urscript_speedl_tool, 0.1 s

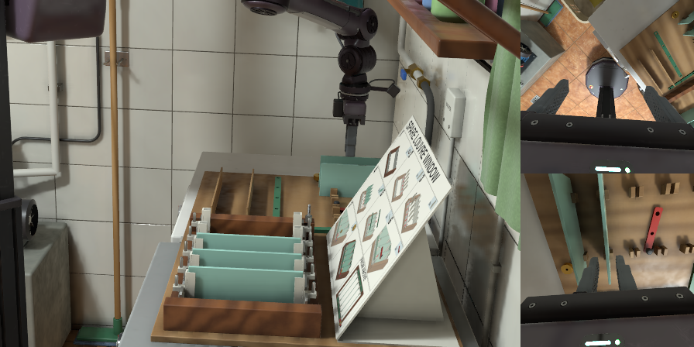R 226 540 1811, 0 100 0, -4 0 -100, 24. L -143 190 2022, 0 100 0, 68 0 -74, 110. Base. Camera 669, 1 32 95, 100 -4 0

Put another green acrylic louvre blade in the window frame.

speedl(in_tool([0.001, -0.004, 0.056, 0.00, 0.00, 0.00]), a=5) # right
rq_move(199) # right
speedl(in_tool([0.000, 0.000, 0.000, 0.00, 0.00, 0.00]), a=5) # left
rq_move(0) # left
set_base([0.000, 0.000, 0.00])
